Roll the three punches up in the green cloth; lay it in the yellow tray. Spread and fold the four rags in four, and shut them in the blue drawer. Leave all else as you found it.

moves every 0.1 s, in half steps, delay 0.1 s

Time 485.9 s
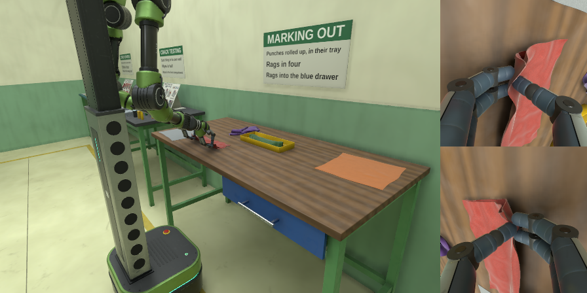C519 R484616591540586531432551447000t500495642i512506645m488507645e435530493 L455616633540586532568449553000t500507642i512493644m488493644e347531611

hold
L497502497
hold
hold
hold
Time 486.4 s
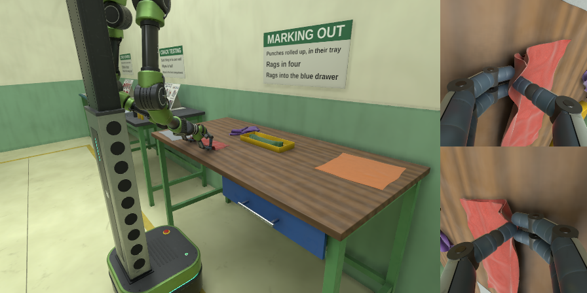C519 R483617590543584534434555448000t500495642i512506645m488507645e436530493 L454617632543584534566446552000t500507642i512493644m488493644e347531612

Rt500511494i500490495m500489495 Lt500487494i500510496m500511495
R497498500t500509496i500491496m500491496 L499498499t500489495i500509496m500510496
R497496500t500505498i500495498m500494498 L499496499t500493498i500506498m500506498
R496496499t500496502i500503501m500503501 L497496497t500502501i500498500m500498500
R497494497t500490504i500508502m500508502 L497494497t500509503i500493502m500493502
R497494497t500488504i500509502m500508502 Lt500511503i500491502m500491501
R497494497t500489502i500510501m500509501 L497494497t500511503i500490502m500490502
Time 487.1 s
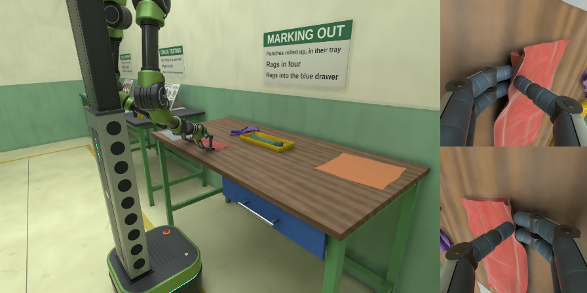C519 R483617590543584534434555448007t500487645i512512646m488512646e436530492 L453617632543584533566446552008t500513644i512488646m488488646e347531612

R497496497t500495500i500505500m500504500 L497494497t500506501i500494501m500494501
R496494496t500495500i500505500m500505500 L496494496t500504500i500495500m500496500
R491492495m500504500 L493492496t500503500i500497500m500497500
R488490492t500497500i500503500 L488490492
R485488489t500497500i500503500m500503500 L485488489t500503500i500498500m500497500
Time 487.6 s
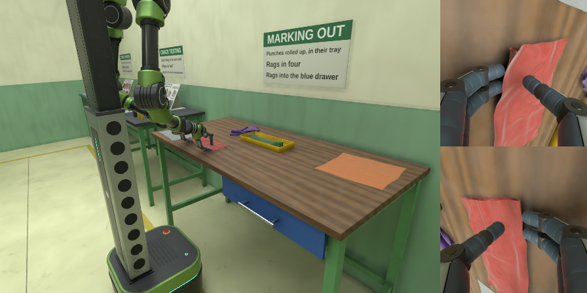C519 R482615590543584534434555448022t500479646i512519647m488519647e436530491 L452615631543584534566446552023t500520645i512480647m488481647e345531613

R482486487 L482486487t500502500m500498500
R482486487t500498500i500502500m500502500 L482486487t500502500i500498500m500498500
R484486488 L484486488
R485490489 L485490489
L490492493
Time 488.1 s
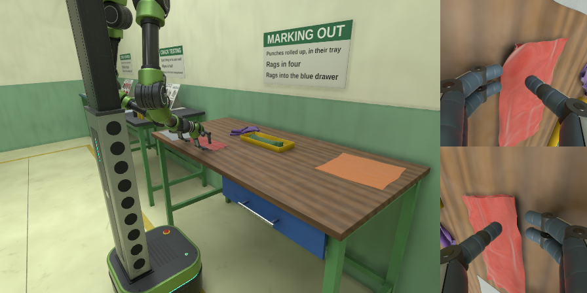C519 R479613587543584534434555448027t500477645i512522647m488522647e438528487 L449613629543584533566446552028t500523645i512478647m488478647e342530615

L493496496
R499498499
R499498499
hold
hold
R500494503502506504500t500499500i500501500m500501500 L497494503499500501500
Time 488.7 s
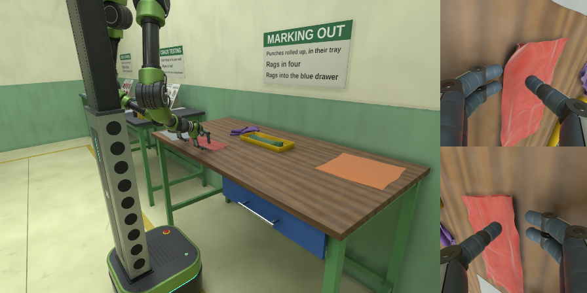C519 R478612587543584534434555448028t500477645i512522647m488522647e439528486 L448612628543584534566446552028t500523645i512478647m488478647e342529616

R499488507502514510500t500496500i500504500m500504500 L495490509497500503500
R499482513504524517500 L491482516495500509500
R498476517507530522500i500504500m500504500 L487476520492500512500t500501500i500499500m500499500
R498472520507536525500t500497500i500503500m500504500 L484472523491500513500
R498470520505538527500t500496500i500504500m500504500 L483470525491500513500
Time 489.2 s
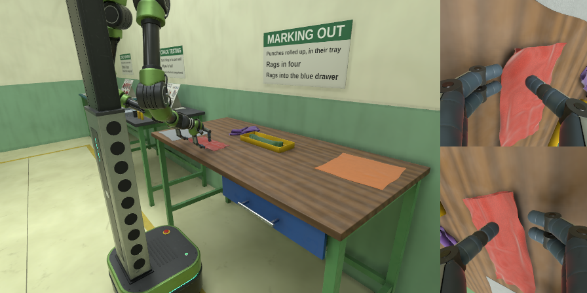C519 R478609589538587531422548461036t500473646i512526647m488526647e439529489 L447609631538587530569452554029t500524645i512478647m488478647e338528613

R497470521505540527500t500496500i500504500m500504500 L484470526489500512500
R498472523504540525500t500497500m500503500 L486472528488500513500
R497480524504540525500t500496500i500504500m500504500 L487480529485498511500
R498488528502540524500i500504500 L494484530480496506500
R498494531502540524500t500495500i500505500m500505500 L496490531479494502500
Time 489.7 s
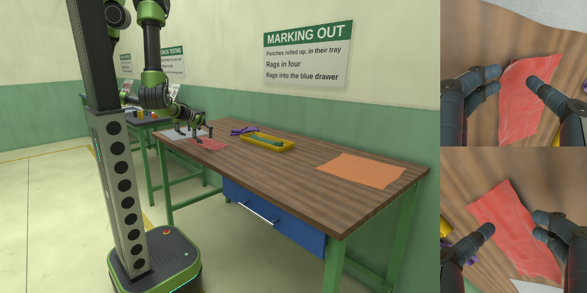C519 R477605593530592524407534486047t500467646i512532647m488532647e439531496 L444605636531593522572463558030t500524646i512477647m488477647e335527605

R499498534502542521500 L500492533476492500500
R500500535502542521500t500495500i500505500m500505500 L499494534474492498500
R500502535501542520500 L501494534473492500500
R501502534499542521500t500495500i500505500m500505500 L499496534473492500500
R501502534499542521500 L500496533475490501500
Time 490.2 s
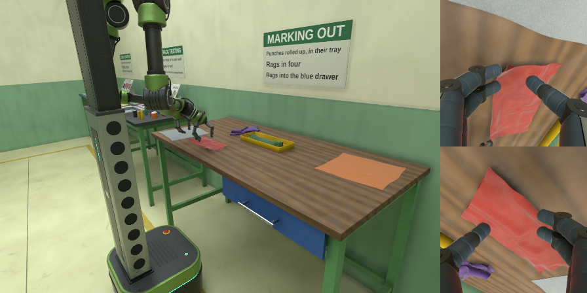C519 R477605600522596518403520514059t500461646i512537647m488537647e439534509 L443604643530595507568474568030t500524646i512477647m488477647e339528595

R501502534498542520500t500495500i500505500m500505500 L500496533473490503500
R500502535498542517500m500504500 L501496531473490503500
R500502535498542517500t500495500i500505500m500505500 L500496533473490503500
R499502534498542517500m500504500 L498498531473490503500
R500502533495544517500t500495500i500505500m500505500 L500496533473490503500
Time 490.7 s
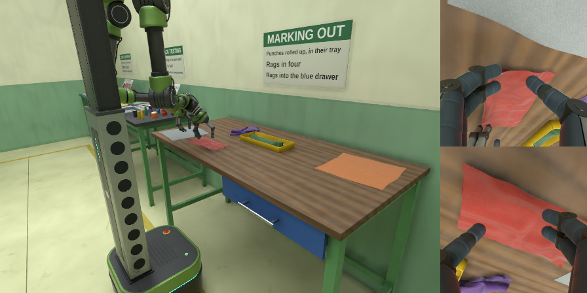C519 R477605607514598511409508541071t500455646i512544647m488544647e441535524 L443603649529595491563488576030t500524646i512477647m488477647e349530591

R500502533495544517500i500504500m500504500 L498496531472490504500
R501500534494544516500t500496500i500505500m500505500 L500496533472488504500
R501500534494542516500t500496500i500504500m500504500 L500496533473488505500
R501500534492542514500t500495500i500505500m500505500 L498498531473488505500
R500502533493542513500t500496500i500504500m500504500 L500498530473488505500
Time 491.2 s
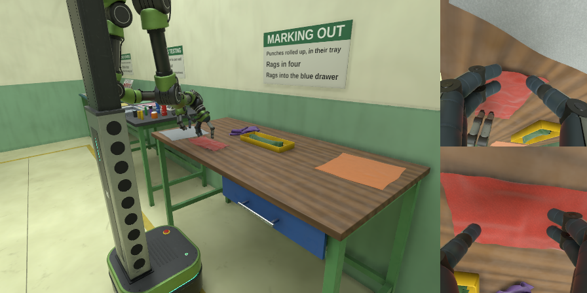C519 R477606614505600505425501566083t500449646i512550647m488550647e444533540 L443603656528593475557505582030t500524646i512477647m488477647e358533594

R498502528495536512500t500497500 L498498526476488505500
R499500521495530509500i500502500 L498498520482490505500
hold
R499498504497510503500 L499496504
hold
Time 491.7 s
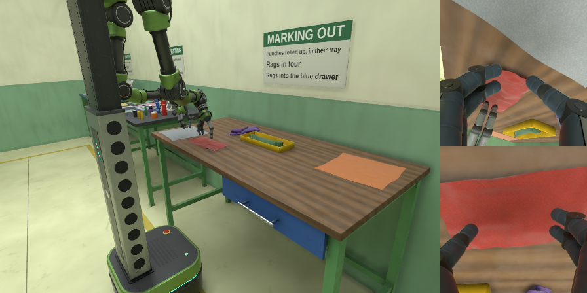C519 R477607618500600501439500579089t500446646i512553647m488552647e447531550 L443603659527590466552516584030t500524646i512477647m488477647e364534598

L499498499
hold
hold
R501510501501500501500
R501524501
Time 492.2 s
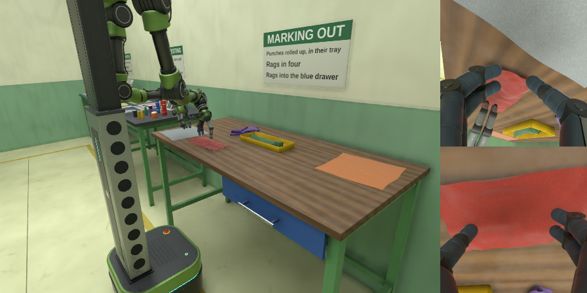C519 R477607618500600500439500579089t500446646i512553647m488552647e447530550 L443603660527590466552516584030t500524646i512477647m488477647e364534598

R503538503
R503548503501500501500
R503548503
R501540501
R500530500503500500500
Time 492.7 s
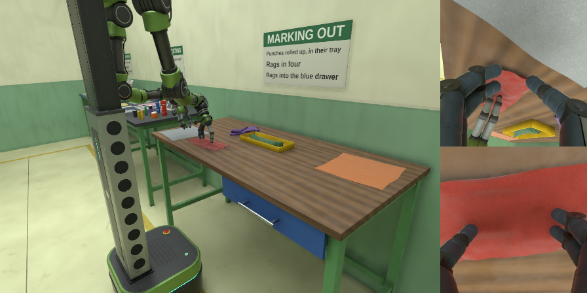C519 R477615619499600501439498579089t500446646i512553647m488552647e448529554 L443603660527590466552516584030t500524646i512477647m488477647e364534598

R499522499
hold
hold
hold
hold
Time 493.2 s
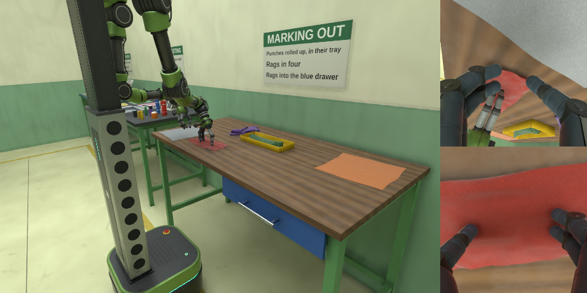C519 R477618619499600502439498579089t500446646i512553647m488552647e448529555 L443603660527590466552516584030t500524646i512477647m488477647e364534598

R500500497
R500502497
R500506497
R499508499
R499508499
R499510499
Rm500501500
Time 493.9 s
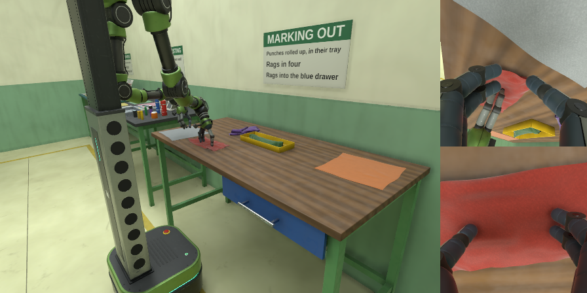C519 R477619619499600502439498579089t500446645i512553647m488552647e449528556 L443603659527590466552516584030t500524646i512477647m488477647e364534598

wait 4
Rm500502499
Rt500503500i500499500m500499500
R501506496t500507500i500496500m500495500
Rt500512500i500492500m500492500
hold
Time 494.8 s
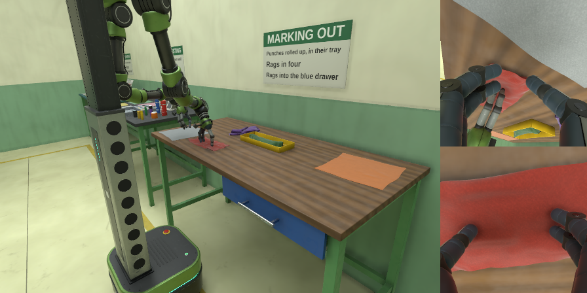C519 R478619620499600502439498579084t500449645i512551647m488550646e449528556 L443603660527590466552516584030t500524646i512477647m488477647e364534599

Rt500511500i500491500m500492500
Ri500493500m500494500
R498506493t500505500i500495500
Rt500500501i500499500m500499500
Rt500496500i500503500m500503500
Rt500494500m500504500
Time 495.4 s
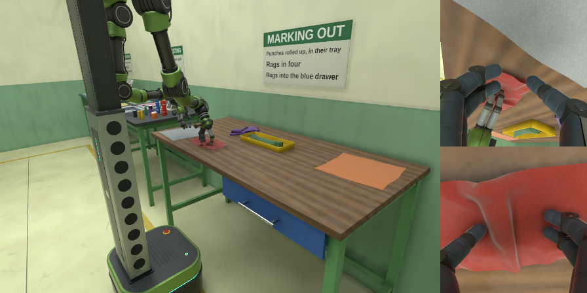C519 R478619620499600502439498579070t500457645i512544646m488544646e449528555 L443603660527590466552516584030t500524646i512477647m488477647e364534599

Rt500493500i500504500m500505500
Rt500494501
Rt500495501i500504501m500504501
hold
Rt500499501i500500501m500500501
R500508494t500503500i500497500m500497500
Rt500510500i500493500m500493500
Rt500517498i500487499m500488499
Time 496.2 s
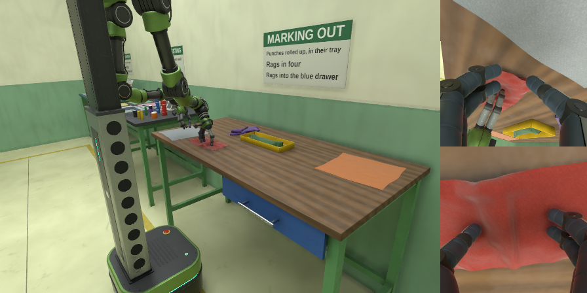C519 R478619619499600502439498579080t500451646i512548647m488548647e449528556 L443603660527590466552516584030t500524646i512477647m488477647e364534599

R498506493t500519498i500486499m500486499
Rt500513498
R498506493t500505500i500494500m500494500
Rt500495501i500501500m500501500
Rt500488502i500506501m500506501
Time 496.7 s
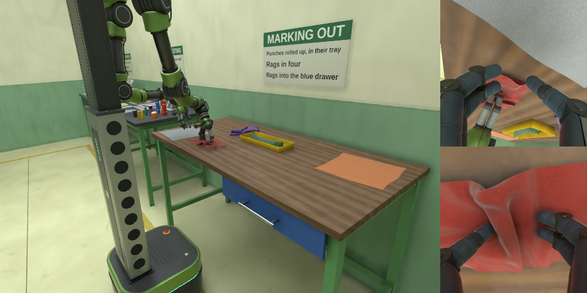C519 R478619619499600502439497579050t500469644i512536646m488536646e449529555 L443603660527590466552516584030t500524646i512477647m488477647e364534599

Rt500487502i500508501m500507501
Rt500486502i500508501m500508501
Rt500488500i500507500m500506500
Rt500489500i500505500m500505500
Rt500491500
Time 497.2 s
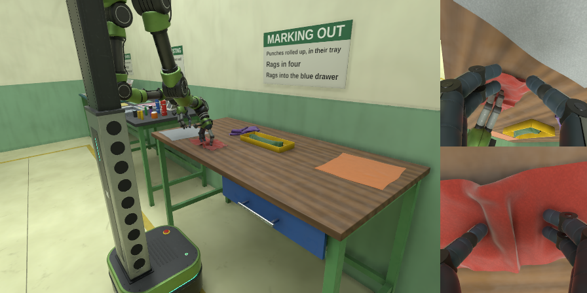C519 R478619619499600502439498579071t500456645i512544647m488544647e449528555 L443603660527590466552516584030t500524646i512477647m488477647e364534599

Rt500503500i500498500m500499500
Rt500511500i500494500m500494500
R501506493t500518499i500489500m500489500
Rt500521498i500485499m500485499
Rt500517498i500486499m500486499
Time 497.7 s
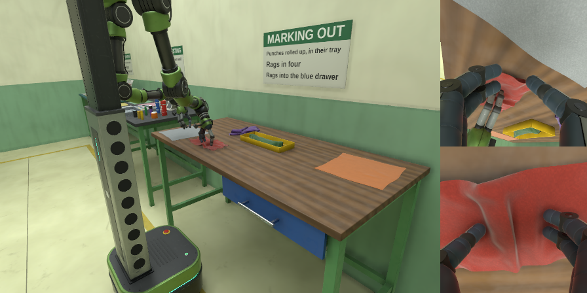C519 R478619619499600502439498579059t500463645i512540646m488540646e449529555 L443603659527590466552516584030t500524646i512477647m488477647e364534599

Rm500489499
R498506493t500503500m500495500
Rt500494502i500501501m500501501
Rt500487502i500507501m500507501
Rt500485502i500509501m500509501
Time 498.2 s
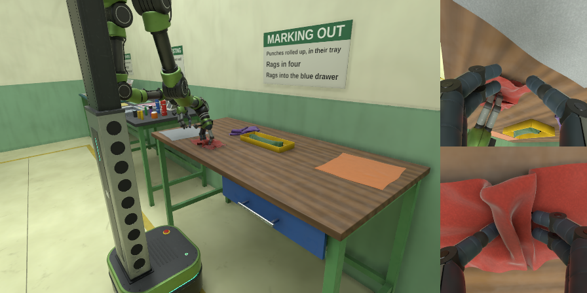C519 R478619619499600503439497579039t500474644i512530646m488530646e449529555 L443603660527590466552516584030t500524646i512477647m488477647e364534599

R500506494t500485501i500509501m500509501
Rt500487501i500508501m500508501
Rt500489501i500506501m500506501
Rt500491501i500505501
Rt500502500i500498500m500498500
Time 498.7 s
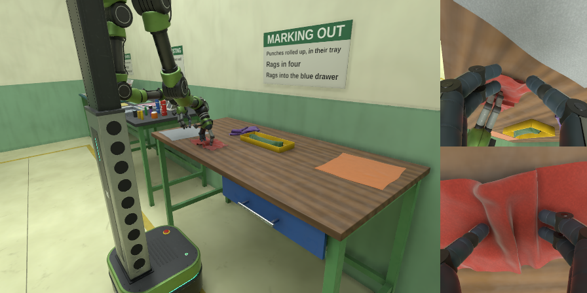C519 R478619619499600502439498579062t500459645i512539647m488539647e449529555 L443603660527590466552516584030t500524646i512477647m488477647e364534599

Rt500509499i500493499m500493499
Rt500516498i500488499m500488499
R498506493t500519497i500486498m500486498
Rt500516497i500488498m500488498
Rt500508499i500491499m500491499
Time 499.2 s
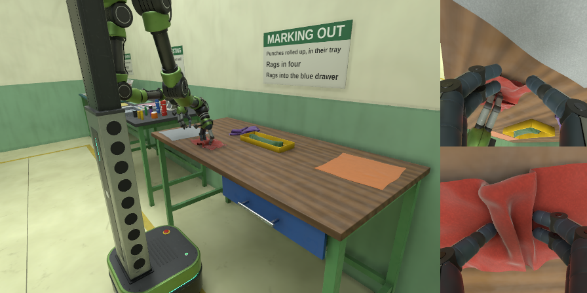C519 R478620619499600502439497579034t500476643i512527645m488527645e449529555 L443603660527590466552516584030t500524646i512477647m488477647e364534599

R500504494t500502500i500496500m500496500
R500504494t500495502i500502501m500502501
Rt500489503i500508502m500508502
Rt500488503i500509502m500509502
Rt500488502i500510502m500509502
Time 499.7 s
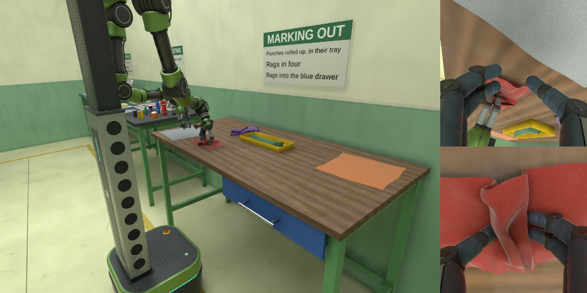C519 R478619619499600502439497579037t500473644i512528645m488528645e449529554 L443603659527590466552516584030t500524646i512477647m488477647e364534598

Rt500488502i500508502m500508502
Rt500489501i500507501m500507501
Rt500491501i500506501m500506501
R500508494t500502500i500499500m500499500
R500506494t500508499i500494499m500494499
Rt500514498i500490499m500489499
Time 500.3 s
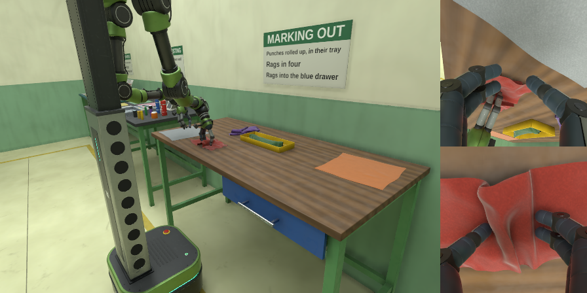C519 R478619619499600502439498579051t500465645i512534646m488534646e449529555 L443603660527590466552516584030t500524646i512477647m488477647e364534599

R500506494t500517497i500487498m500487498
Rt500515497i500488498m500488498
Rt500508499i500492499
R500504494t500502500i500496500m500495500
R500506494t500498501i500499501m500499501
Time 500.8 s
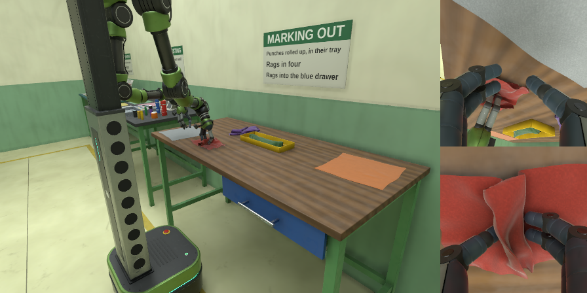C519 R478620618499600502439497579018t500484642i512520644m488520644e449529554 L443603660527590466552516584030t500524646i512477647m488477647e364534598

Rt500497502i500500502m500500502
Rt500496502i500501502m500501502
Rt500496502
hold
Ri500502501m500502501
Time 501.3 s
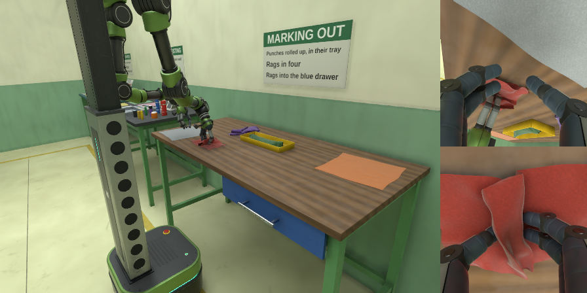C519 R478619618499600502439497579020t500482643i512519645m488519645e449529554 L443603660527590466552516584030t500524646i512477647m488477647e364534599

Rt500494502i500505501m500505501
R500506494t500490502i500508501m500508501
Rt500489502i500508501m500509501
Rt500489502i500508501m500509501
Rt500490502i500507501m500508501
Rt500490502i500506501
Rt500490502i500505501m500505501
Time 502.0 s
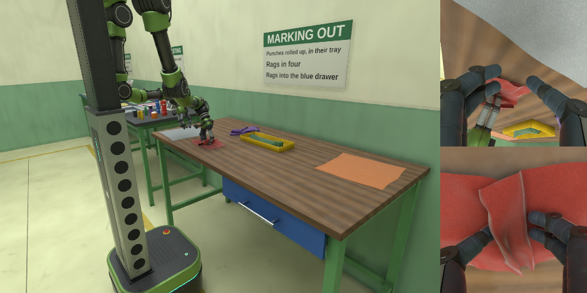C519 R479619618499600502439498579035t500474644i512527646m488527646e449529554 L443603660527590466552516584030t500524646i512477647m488477647e364534599

R498506493t500499501i500500501m500500501
Rt500506499i500495499m500495499
Rt500512497i500490498m500490498
Rt500515495i500488497m500488497
R500506494t500514495i500488497m500488497
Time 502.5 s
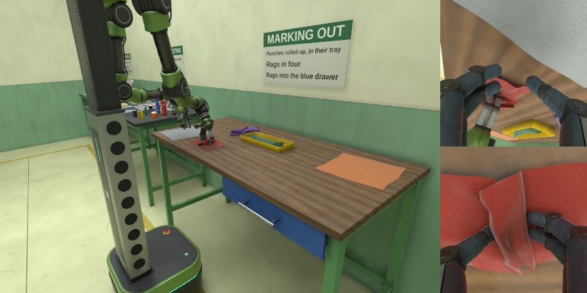C519 R478620618499600502439498579022t500482642i512521644m488522645e449529554 L443603660527590466552516584030t500524646i512477647m488477647e364534599

Rt500508498i500493499m500492499
Rt500501502i500497501m500497501
R500504494t500497503i500501502m500501502
R500506494t500496503i500502502
Rt500497502m500502502
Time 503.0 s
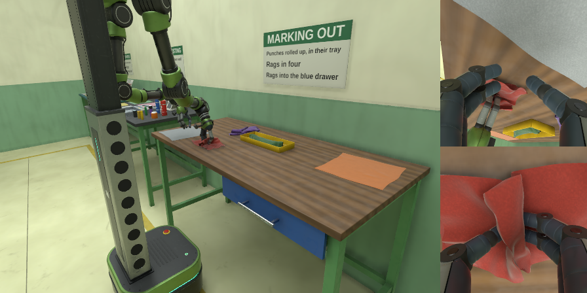C519 R479620618499600502439497579011t500487642i512515644m488515644e449529554 L443603660527590466552516584030t500524646i512477647m488477647e364534598

Rt500497502i500503502m500503502
Rt500496502
hold
Rt500493502i500505502m500505502
R500506494t500491502i500506502m500506502
Rt500490502i500507502m500507502
R498506496t500490502i500507502m500507502
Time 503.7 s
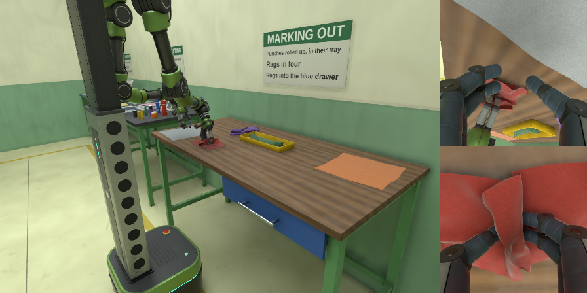C519 R479619618499600502439498579018t500482644i512517645m488518645e449529554 L443603660527590466552516584030t500524646i512477647m488477647e364534599

R498506496t500491502i500507502m500507502
Rt500494503i500505502m500505502
Rt500499501i500501501m500501501
Rt500504500i500497500m500497500
R498506493t500508497i500493498m500493498
Rt500512496i500490497m500490497
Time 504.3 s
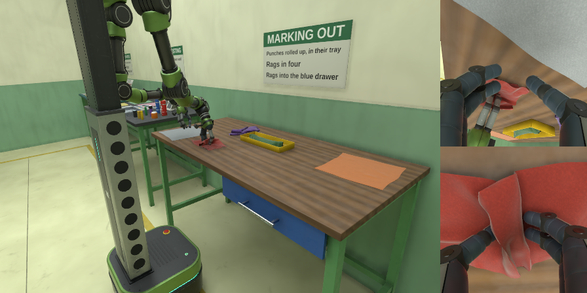C519 R479619618499600502439498579022t500480645i512519646m488520646e449529554 L443603660527590466552516584030t500524646i512477647m488477647e364534599

Rt500511496m500491497
R500504494t500510497i500492498m500491498
Ri500494499
R498504496t500503500i500496500m500496500
R498506496t500500501i500499501m500499501
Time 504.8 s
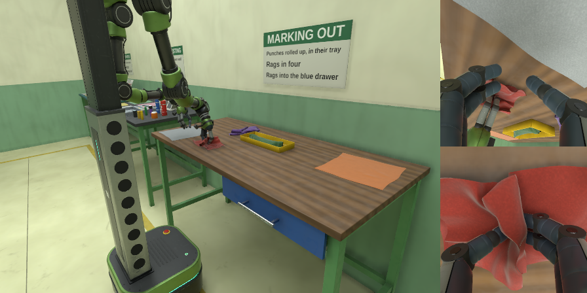C519 R479620618499600502439498579002t500491641i512510643m488510644e449529554 L443603660527590466552516584030t500524646i512477647m488477647e364534598

Rt500499502i500500501m500500501
Rt500498502i500501502m500501502
Rt500497502i500502502m500502502
hold
Rt500497501i500503501m500503501
R500508494t500496502i500504502m500504502
hold
R500506494t500497502i500502502m500502502
Rt500501500i500500501m500499500
Ri500499500
Rt500505498i500496499m500496499
R500506494t500507498i500495499m500495499
Rt500511495i500491497m500491497
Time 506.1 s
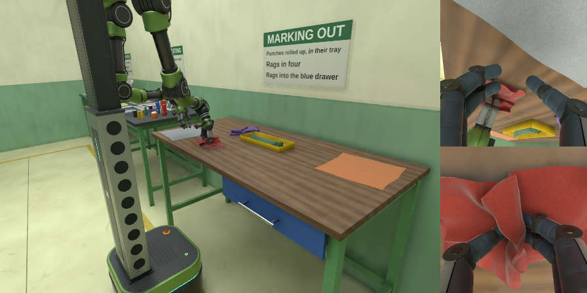C519 R479619618499600502439498579001t500490643i512509645m488509645e449529554 L443603660527590466552516584030t500524646i512477647m488477647e364534599

R501506493t500515493i500489496m500488496
Rt500516492i500487495m500487495
Rt500517491
Rm500487494
R500508494
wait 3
R500506492
hold
hold
R500506494
hold
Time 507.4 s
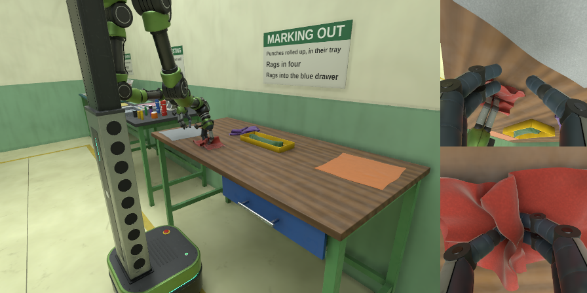C519 R479619617499600502439497579001t500490643i512508645m488509645e449529553 L443603660527590466552516584030t500524646i512477647m488477647e364534599

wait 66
R498500496
R500498494
R500494494
R500486494i500487494
R498478496501500501500
R497472497503500503500
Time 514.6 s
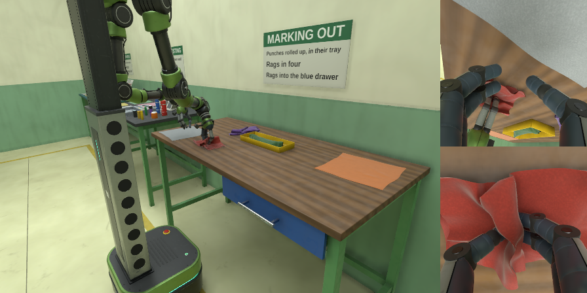C519 R479618617499600502439498579001t500491643i512508645m488509645e449530552 L443603660527590466552516584030t500524646i512477647m488477647e364534598

R497468497504500504500
R500466497506500505500
R500470497
R501476499506500503500
R500484497
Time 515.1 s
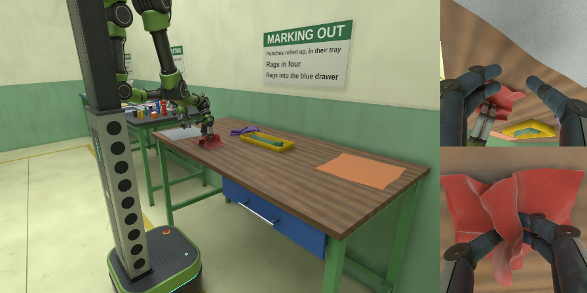C519 R479612617496600505439493579001t500491643i512508645m488509645e448531548 L443603660527590466552516584030t500524646i512477647m488477647e364534598

hold
hold
R499498499
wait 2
R499492499
R500482497501500501500
R500470494503500503500
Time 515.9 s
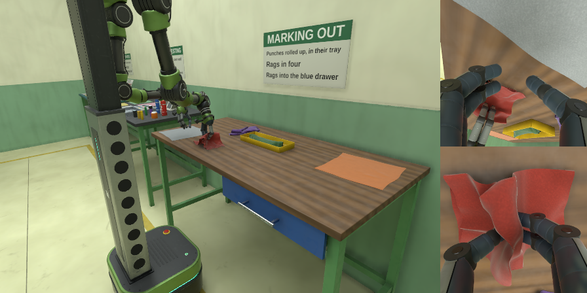C519 R479611617495600506439492579001t500491643i512508645m488509645e448531547 L443603660527590466552516584030t500524646i512477647m488477647e364534598

R501462493
R501456493504500504500
R501452493504500504500
R500452492506498505500
R501452490507496504500
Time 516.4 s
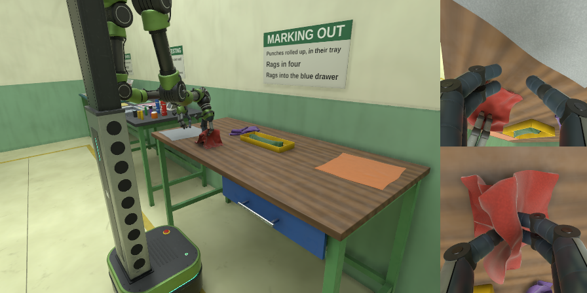C519 R479603616493599509439489579001t500491643i512508645m488509645e447532543 L443603660527590466552516584030t500524646i512477647m488477647e364534598

R502452489509494505500
R502454486509494505500
R502460486509494505500
R502468489507494504500
R501480493506496503500
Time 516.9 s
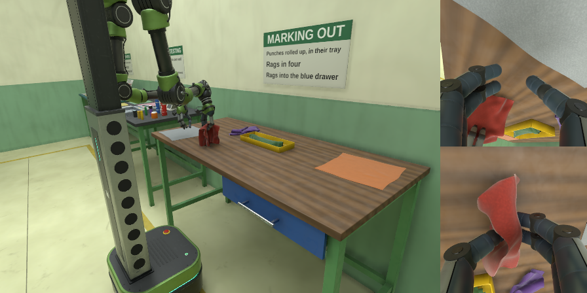C519 R480594614489598514437482576001t500491643i512508645m488509645e446533538 L443603660527590466552516584030t500524646i512477647m488477647e364534598

R501488496
hold
hold
hold
hold
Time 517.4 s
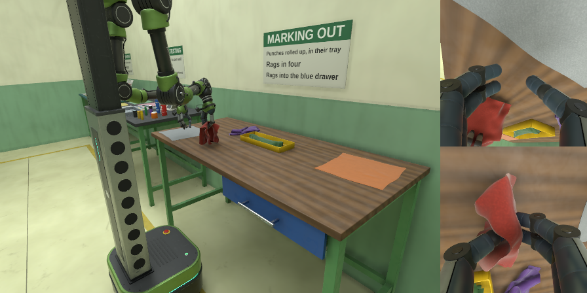C519 R480592614488598516436480574001t500491643i512508645m488509645e446534537 L443603660527590466552516584030t500524646i512477647m488477647e364534598

hold
hold
hold
hold
hold
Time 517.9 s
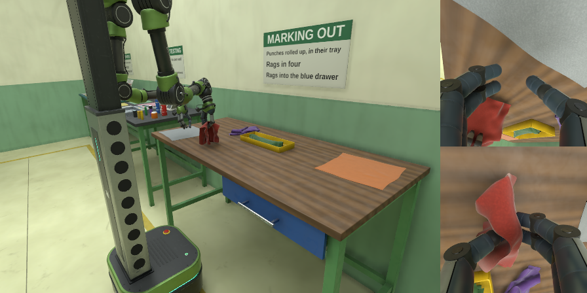C519 R480592614488598516436480574001t500491643i512508645m488509645e446534537 L443603660527590466552516584030t500524646i512477647m488477647e364534598

hold
hold
hold
hold
hold
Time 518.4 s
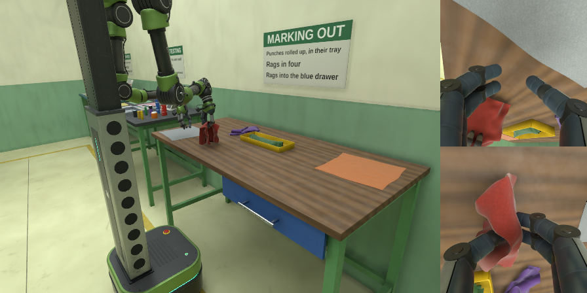C519 R480592614488598516436480574001t500491643i512508645m488509645e446534537 L443603660527590466552516584030t500524646i512477647m488477647e364534598

hold
R502494491501500501500 L508498494504502498500t500501500i500499500m500499500
R509488481503500503500 L518496489511504494500t500502500i500498500m500498500
R520480467504502504500 L535496480522506491500
R531472452507502507500 L550494472532508486500t500503500i500497500m500497500
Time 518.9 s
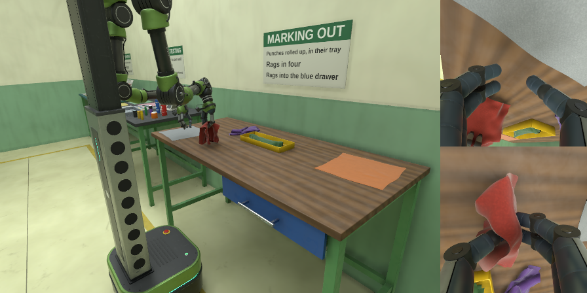C519 R481591612487598516436479574001t500491643i512508645m488509645e446534535 L445603659528591469553512584032t500525646i512476647m488476647e362534598

R540464442510502507500 L564492466540510483500
R544460434512502508500 L569490463546510482500t500503500i500497500m500497500
R545458433512502508500 L573490462547510481500
R544458432509502508500 L576490461547510481500t500503500i500497500m500497500
R544458434509502508500 L575492460547510481500
